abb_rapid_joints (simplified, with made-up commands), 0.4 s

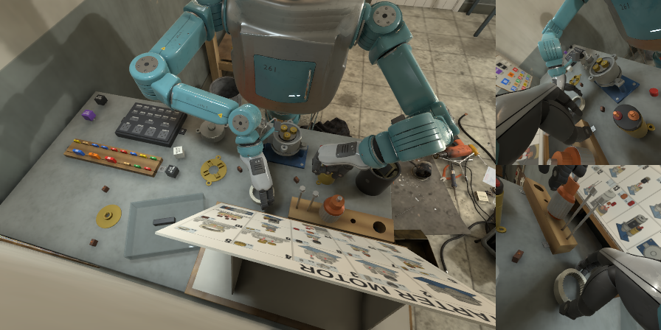R joints 98 19 -93 101 51 -65 62, 552 23 30, 0 1 -100, 88 48 0, 65, tips 15 7 124, 24 87 125, 6 87 125. L joints 74 37 -35 97 94 -99 -40, 513 177 133, 0 1 -100, 2 100 0, 14, tips 15 -26 124, 15 -68 125, 7 -43 74. Torso joints 183. Base. Camera 847 83 668, -49 -16 -85, -26 97 -4
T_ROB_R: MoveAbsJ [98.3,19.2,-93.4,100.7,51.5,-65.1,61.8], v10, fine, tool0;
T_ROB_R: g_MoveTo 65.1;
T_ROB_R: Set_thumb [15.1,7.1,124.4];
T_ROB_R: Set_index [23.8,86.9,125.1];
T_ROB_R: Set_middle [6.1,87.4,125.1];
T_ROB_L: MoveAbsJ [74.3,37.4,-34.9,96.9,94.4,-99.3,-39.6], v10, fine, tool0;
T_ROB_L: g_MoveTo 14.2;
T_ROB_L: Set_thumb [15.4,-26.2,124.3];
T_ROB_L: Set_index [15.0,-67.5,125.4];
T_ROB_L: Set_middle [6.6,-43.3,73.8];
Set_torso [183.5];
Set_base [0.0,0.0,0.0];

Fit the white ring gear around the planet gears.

T_ROB_R: MoveAbsJ [106.8,19.4,-88.0,106.4,61.0,-72.8,62.5], v300, fine, tool0;
T_ROB_R: g_MoveTo 50.1;
T_ROB_R: Set_thumb [16.0,22.9,123.3];
T_ROB_R: Set_index [23.0,76.9,125.1];
T_ROB_R: Set_middle [6.1,78.5,124.1];
T_ROB_L: MoveAbsJ [74.3,37.4,-34.9,97.0,94.4,-99.3,-39.6], v10, fine, tool0;
T_ROB_L: g_MoveTo 14.3;
T_ROB_L: Set_thumb [15.5,-26.0,124.3];
T_ROB_L: Set_index [14.8,-67.3,125.4];
T_ROB_L: Set_middle [5.7,-43.5,73.2];
